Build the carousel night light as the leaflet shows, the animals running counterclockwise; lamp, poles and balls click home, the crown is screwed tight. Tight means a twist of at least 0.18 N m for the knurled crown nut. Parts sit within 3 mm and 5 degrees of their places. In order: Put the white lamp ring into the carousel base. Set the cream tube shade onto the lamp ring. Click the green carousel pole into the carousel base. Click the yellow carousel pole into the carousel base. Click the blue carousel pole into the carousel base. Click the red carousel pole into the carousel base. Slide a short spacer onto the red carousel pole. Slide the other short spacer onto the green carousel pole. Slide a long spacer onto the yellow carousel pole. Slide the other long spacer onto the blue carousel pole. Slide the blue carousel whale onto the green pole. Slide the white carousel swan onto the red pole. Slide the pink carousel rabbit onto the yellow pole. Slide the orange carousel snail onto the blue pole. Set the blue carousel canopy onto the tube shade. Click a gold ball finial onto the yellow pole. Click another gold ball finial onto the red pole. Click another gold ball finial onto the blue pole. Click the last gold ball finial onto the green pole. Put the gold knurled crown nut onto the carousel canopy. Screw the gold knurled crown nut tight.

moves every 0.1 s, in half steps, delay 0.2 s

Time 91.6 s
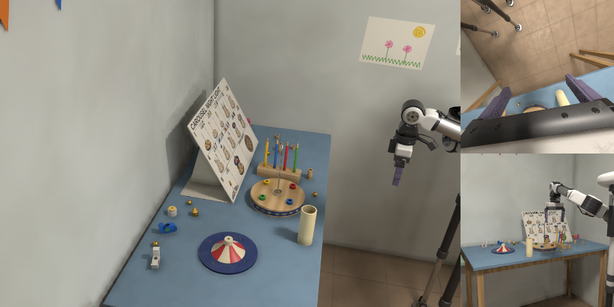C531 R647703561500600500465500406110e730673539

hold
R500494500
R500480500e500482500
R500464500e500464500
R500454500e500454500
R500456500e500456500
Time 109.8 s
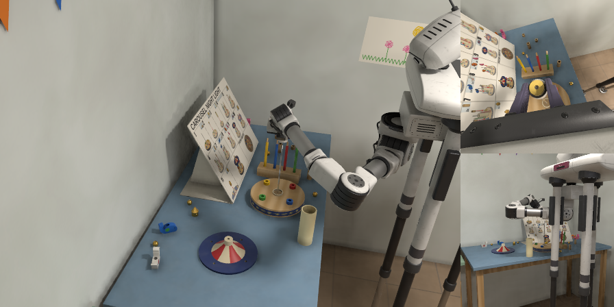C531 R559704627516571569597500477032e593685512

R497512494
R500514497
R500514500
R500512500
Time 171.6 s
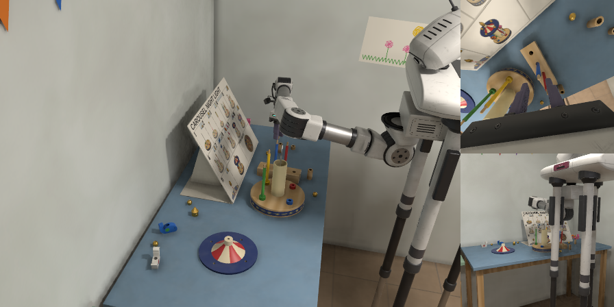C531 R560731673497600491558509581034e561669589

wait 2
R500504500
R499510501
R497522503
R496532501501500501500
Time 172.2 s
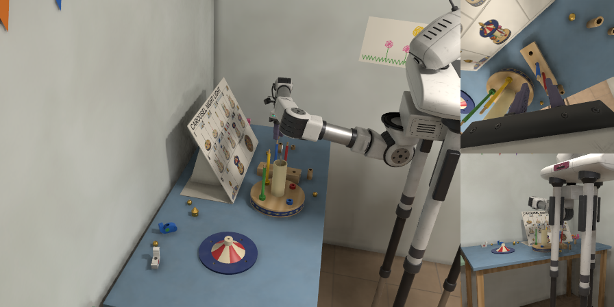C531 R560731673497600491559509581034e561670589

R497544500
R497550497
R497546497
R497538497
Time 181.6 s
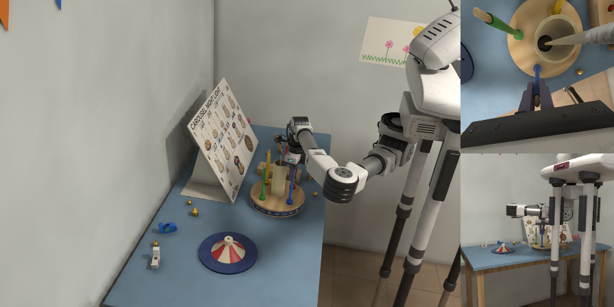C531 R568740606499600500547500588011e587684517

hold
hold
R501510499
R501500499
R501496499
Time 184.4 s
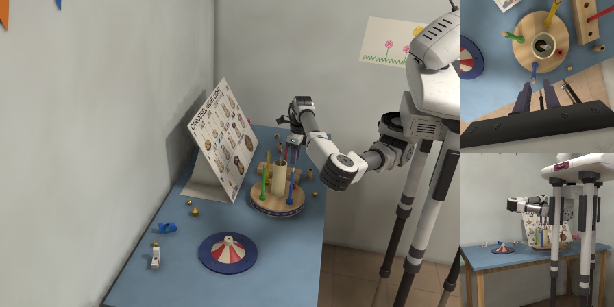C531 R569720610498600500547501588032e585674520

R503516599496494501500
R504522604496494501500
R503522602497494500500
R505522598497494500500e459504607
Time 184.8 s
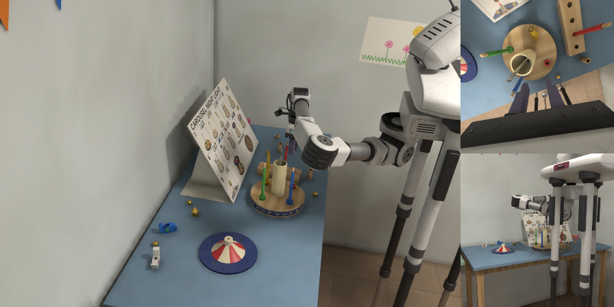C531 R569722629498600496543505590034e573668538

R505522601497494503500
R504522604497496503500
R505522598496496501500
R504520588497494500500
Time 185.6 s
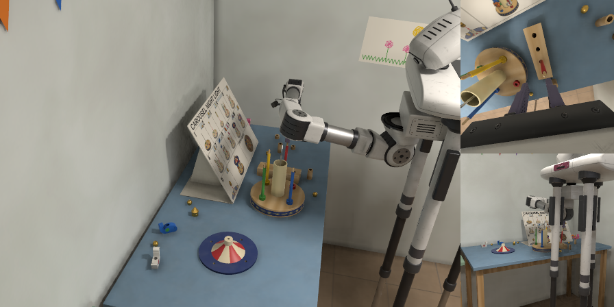C531 R570730667497599490536510593034e561668583

R500500506500500500500
hold
hold
hold
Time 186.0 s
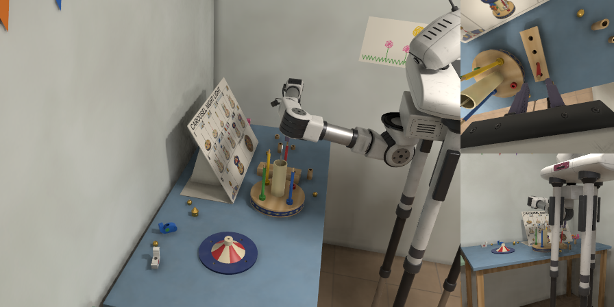C531 R570731670497599490536510593034e561669586

hold
R500504500
R499510501
R497522503501500501500
R497536503
R497544500
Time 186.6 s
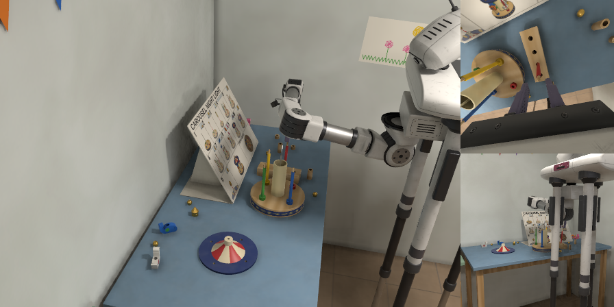C531 R570731670497599490536510593034e561669587

R499546499
R499544496
R499538496
R497530497
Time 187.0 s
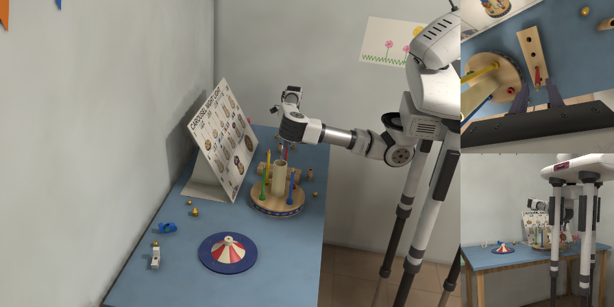C531 R569740670497599491536510593034e560673587

R499520499
R500512500
hold
R500502500
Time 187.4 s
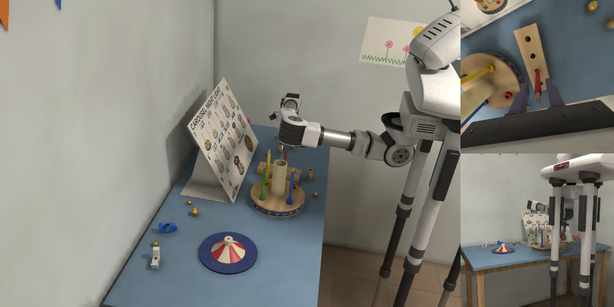C531 R569747670497600491536510593034e560676587

R499500499500500500466
hold
hold
hold
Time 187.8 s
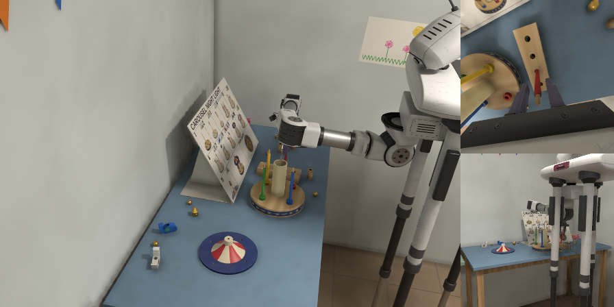C531 R569748669497600491536510593034e560677587

hold
hold
hold
hold
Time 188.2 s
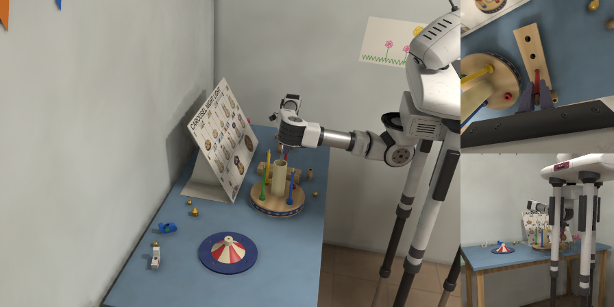C531 R569747669497600491536510593011e560677586

R500498500
R500496500
R501490501
R501480501
R503466503
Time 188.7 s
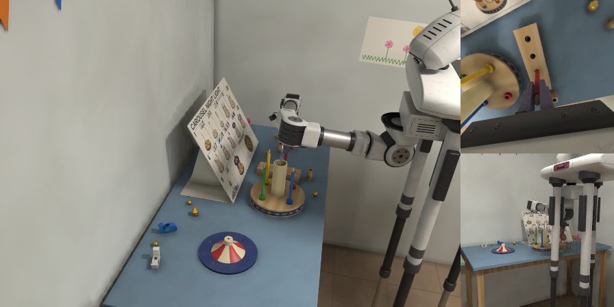C531 R569747669497600491536510593011e560677586

R501452501
R503444497e502480487
R505442488503498500500
R509454468504496499500
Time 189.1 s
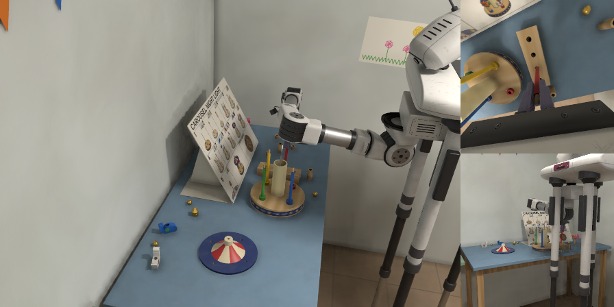C531 R569739670496600491536510593011e560673587

R511468450503494497500
R512482427506492497500
R513494410506490497500
R516500405506490497500
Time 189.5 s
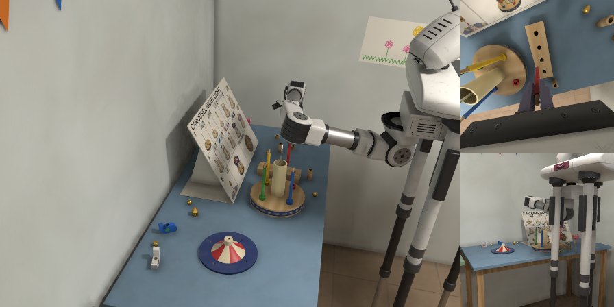C531 R572730662497600494533507594011e561669578

R516502410504490496500
R512502427504492496500
R507502448503494497500
R504502469501496499500
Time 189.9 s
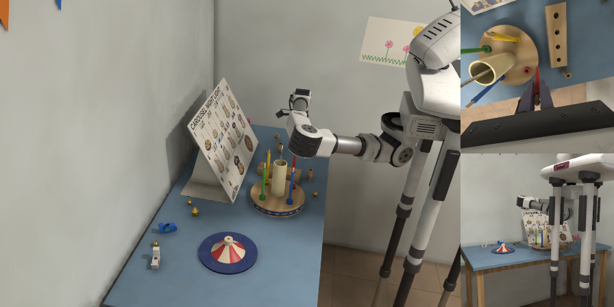C531 R575730642499600499525502597011e565669556

R502500485
hold
hold
hold
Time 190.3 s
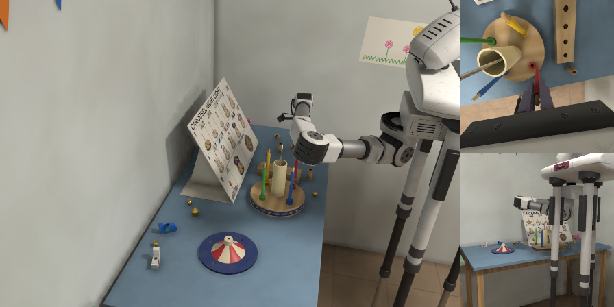C531 R576730636500600500523500597011e568670547

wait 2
R499504499
R497508494
R494512487
R491516484501500501500
R491518487e505514485
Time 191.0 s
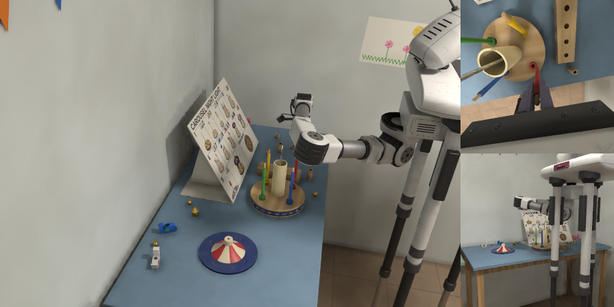C531 R576731636500600500523500597011e568670546

R493516490e503514492
R496514496499500501500e499510499
R499512499
R500512500
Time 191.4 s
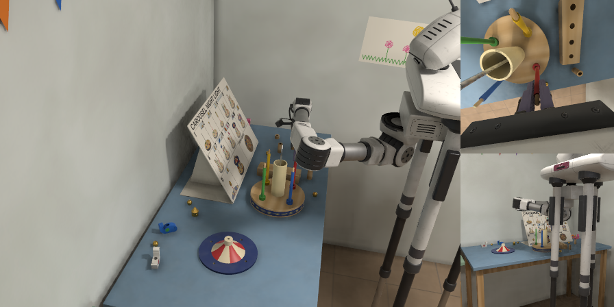C531 R574734633500600500523500597011e569673543

R500510500
R500510500
R500512500
R500512500
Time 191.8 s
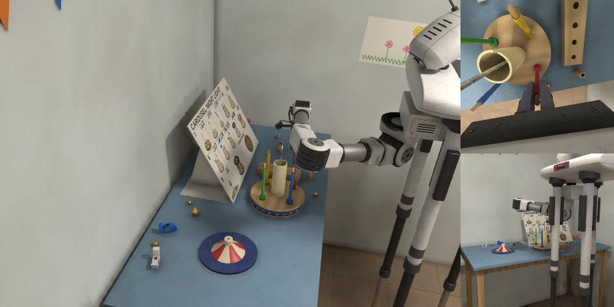C531 R574736633499600500523501597011e569674543

R500512500
R500508500
R500504500
hold
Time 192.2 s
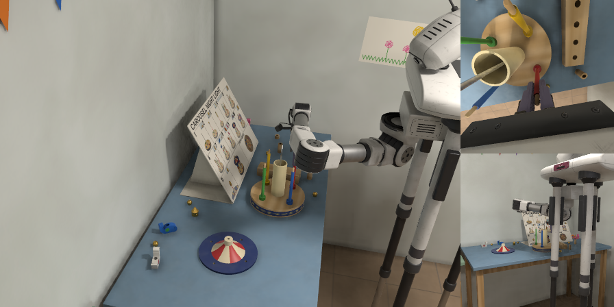C531 R574739633499600500523501597011e569675543

hold
R499508499
R499514499
R499520499
R499522501
R497518500
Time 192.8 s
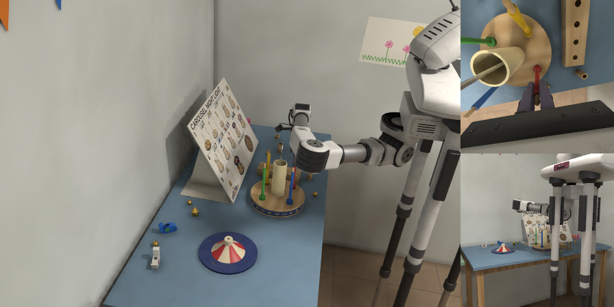C531 R574739633499600500523500597011e569675543

R499510499
R499502499
R500496500
R500494500
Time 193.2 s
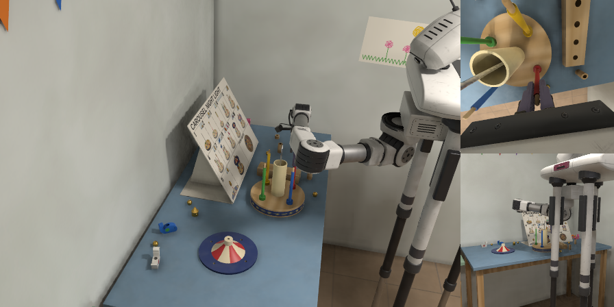C531 R574740633499600500523500597011e569675543

hold
hold
R499496501
R499500501500500500513
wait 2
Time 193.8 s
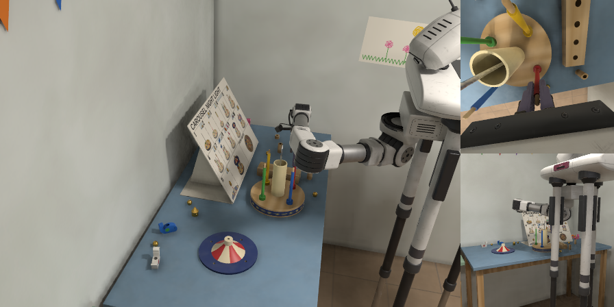C531 R574740633499600500523501597011e569675543

R499500499
hold
R501498499
R501494501
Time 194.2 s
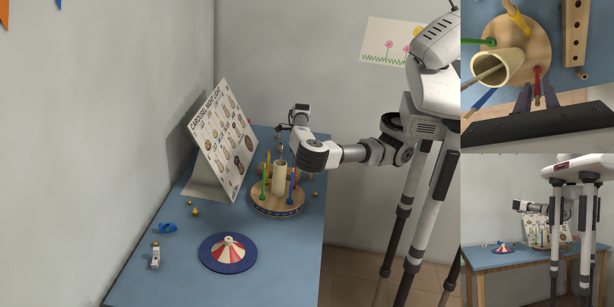C531 R573740633499600500523500597024e569675543

R500482500
R500468500
R500450500
R500438503
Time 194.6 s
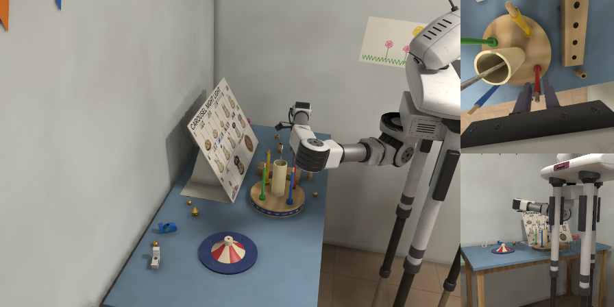C531 R574737633499600500523500597024e569674543

R501436510
R500446521501500501520
R498468542503500506500
R498490561502502509500
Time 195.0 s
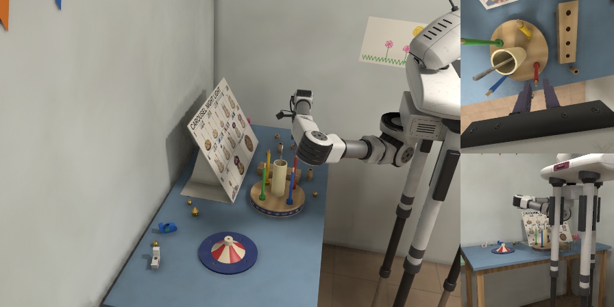C531 R574724634498600500523500597024e570668544

R498514582504502510500e472498579
R498530596502502511500e469506595
R496538603504504513500
R496540603505504514500
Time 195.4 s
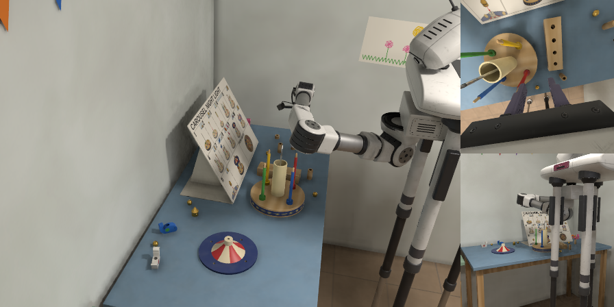C531 R573723649492600502524500597044e566665556

R497540605506502516500
R496540606506502516500
R496540606506504513500
R496540606506504513500
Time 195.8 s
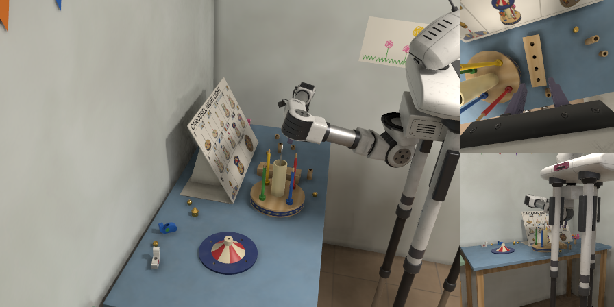C531 R572732671482598505526500596044e562666578

R497540605505504514500
R496540603505504514500
R496542606506502516500
R496542606508502515500
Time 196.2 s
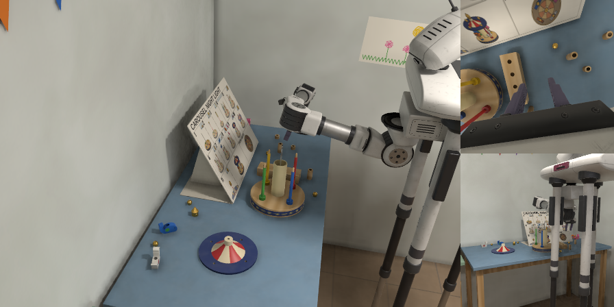C531 R571740693473596508529500596044e563670600

R496540606506504513500
R494540605505504514500
R494540605506504516500
R497540605506504516500
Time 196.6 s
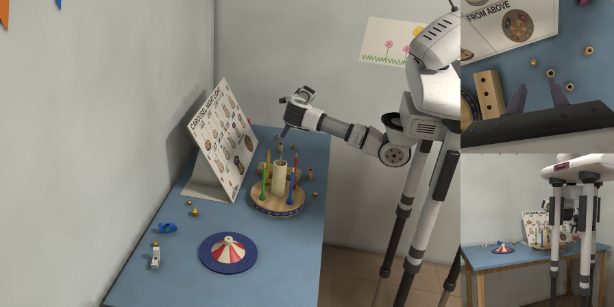C531 R570749716464592512531500595044e568676621

R497540605506504516500
R496540603505502514500
R495538599506504513500
R495534590506504513500
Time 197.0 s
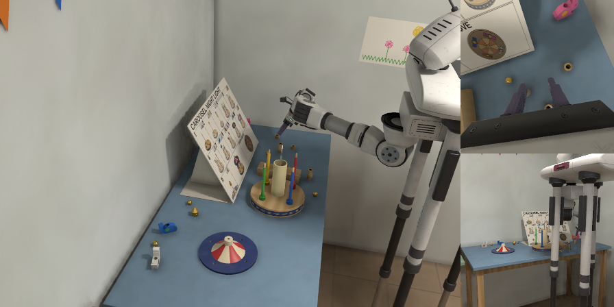C531 R569757738454587516533500594044e580684640

R496526571505502512500
R497520551502502509500
R497512530
R496508514
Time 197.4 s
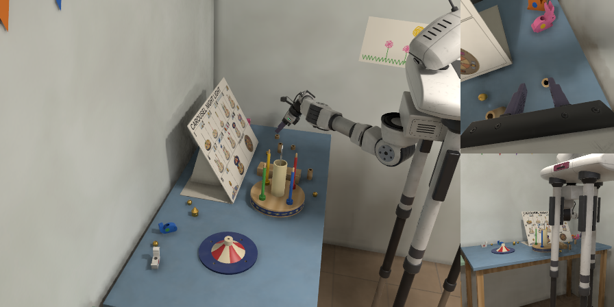C531 R569763756448583519535500594044e597693656

R497502505
R499500501501500501500
R500500500
hold
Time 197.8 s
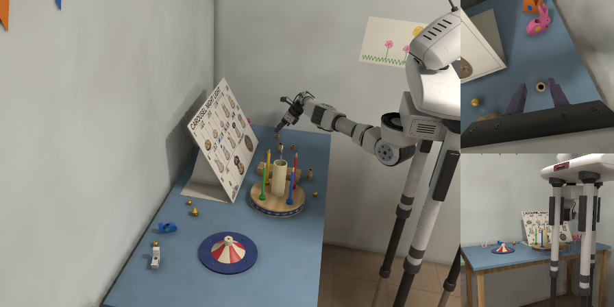C531 R568765759447582520536500593044e602696659

hold
hold
R500504500
R499510501
R500522503
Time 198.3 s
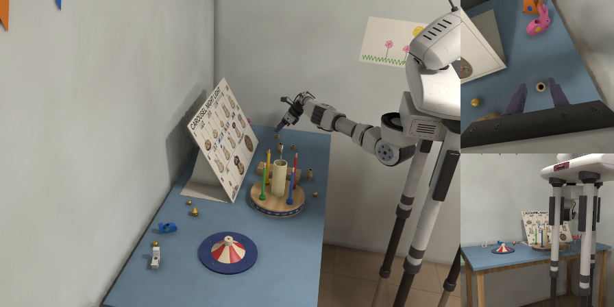C531 R568765759446582520536500593044e602696659

R501534504
R501538504
R500534503
R500526500
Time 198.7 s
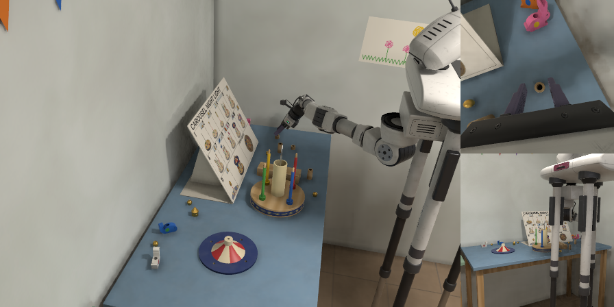C531 R568769759446582520536500593044e605699660

R500518500
R500510500
R500506500
hold
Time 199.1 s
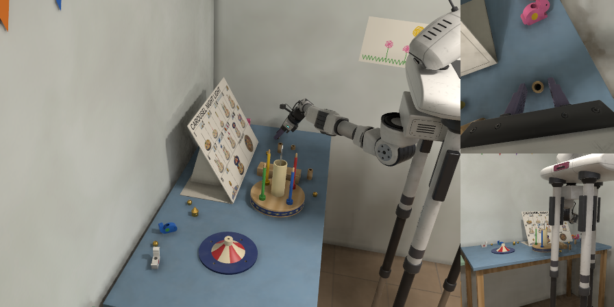C531 R568775760446582520536500593044e607703661

hold
R500500500500500500460
R500500500500500500460
R500500500500500500460
R500500500500500500465
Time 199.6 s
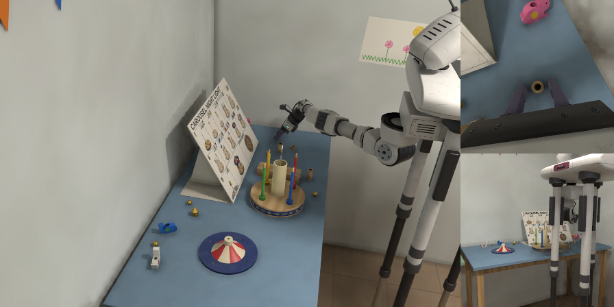C531 R568776760446582520536500593044e608703661

hold
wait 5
R500498500
R500496500
R500492500
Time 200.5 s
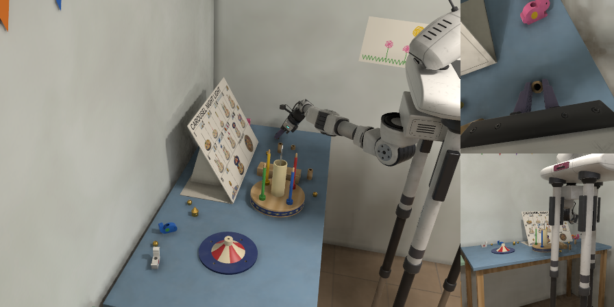C531 R568776760446582520536500593021e608703661

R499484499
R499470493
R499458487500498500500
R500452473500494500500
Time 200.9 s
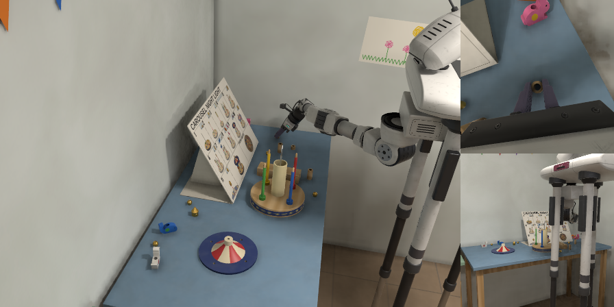C531 R568774760446582520536500593021e607702661

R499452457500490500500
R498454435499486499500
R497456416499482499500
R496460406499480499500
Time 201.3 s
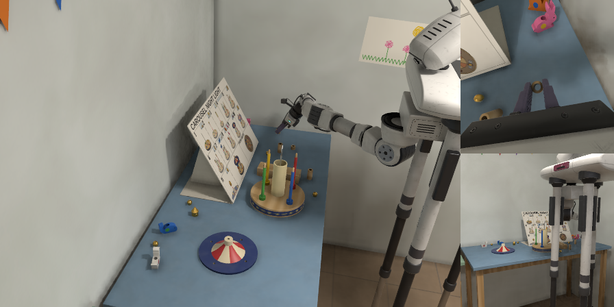C531 R568765755445582519533500594022e597694656

R497466401499478499500
R497466398499478499500
R497464395499478499500
R498466397497478500500
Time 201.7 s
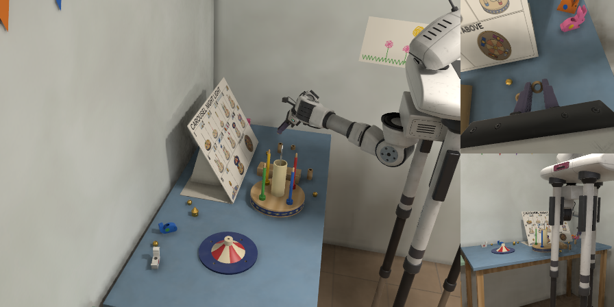C531 R568756735444582511519499598021e583684643

R498466399497478500500
R498466399497478500500
R497464395499476499500
R497464398500476500500
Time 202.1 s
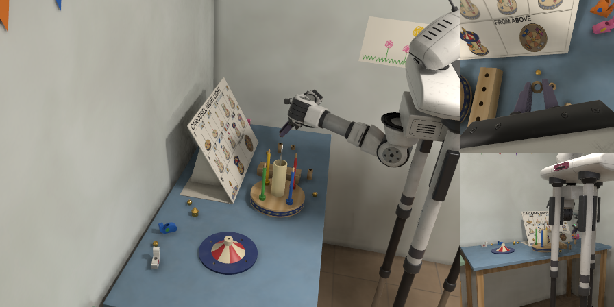C531 R568748713443582502504500600021e573676630

R498466399500478500500
R500466398497478500500
R498464397497478500500
R498466399499478499500
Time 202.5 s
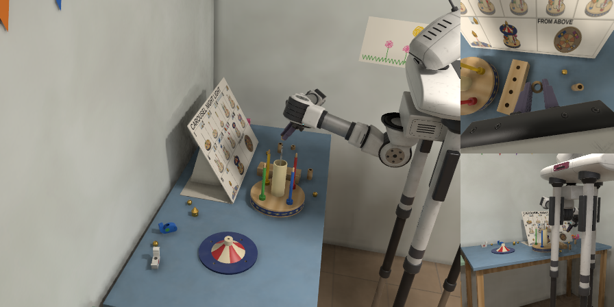C531 R567740691443582494488499599021e567669615

R498466399499478499500
R500466398499478499500
R500464398500478500500
R498464399500478500500
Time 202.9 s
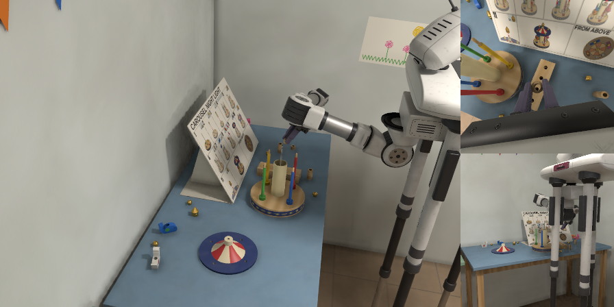C531 R567733669445582485472500596021e564663599

R498466402499478499500
R499468406499478499500
R499470415497480500500
R499476433497486500500
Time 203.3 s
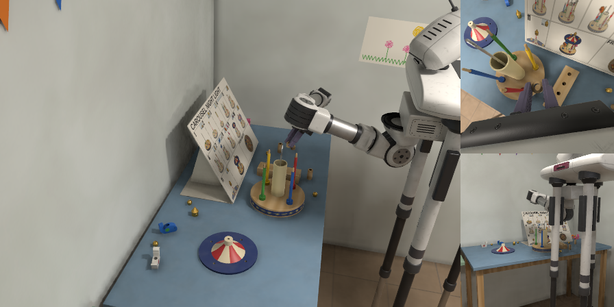C531 R567726648448582477458499591021e565657581

R500484455499490499500
R500492473500494500500
R499496487500496500500
hold
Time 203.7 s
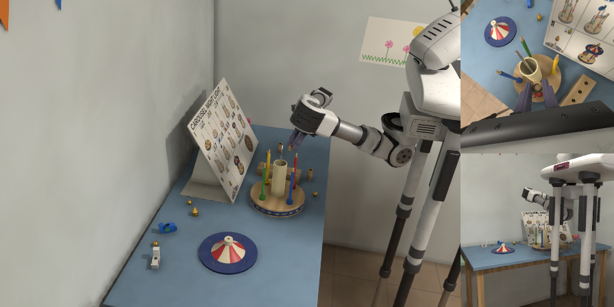C531 R567720633451582470448500586021e567653568

hold
R500500500
hold
hold
R504502502
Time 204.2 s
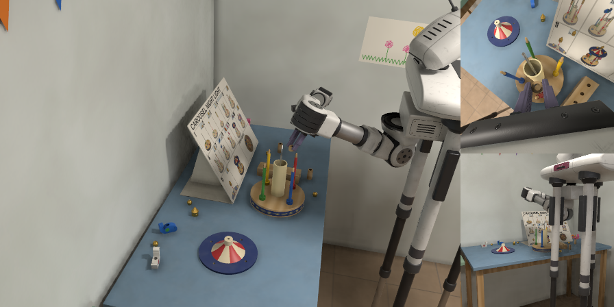C531 R567720632451582469447500585021e568653566

R510502502
R520504501
R525506501
R521510503
